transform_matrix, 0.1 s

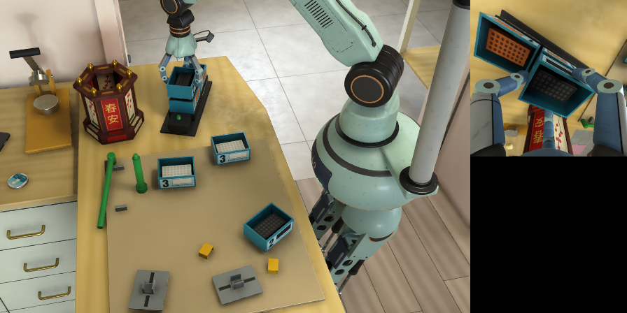R 432 -340 130, 0 2 -100, 32 95 2, 79, tips 0 -43 146, 43 25 147, -43 25 147. Base. Camera 524 940 1046, -14 -70 -70, -98 19 1
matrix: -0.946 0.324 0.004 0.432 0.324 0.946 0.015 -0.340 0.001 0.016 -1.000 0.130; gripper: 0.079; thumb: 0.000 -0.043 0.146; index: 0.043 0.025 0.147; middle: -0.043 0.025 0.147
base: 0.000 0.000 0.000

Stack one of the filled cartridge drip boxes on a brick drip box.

matrix: -0.945 0.326 0.001 0.431 0.326 0.945 0.022 -0.339 0.006 0.021 -1.000 0.120; gripper: 0.064; thumb: 0.000 -0.040 0.146; index: 0.021 0.021 0.143; middle: -0.022 0.021 0.144
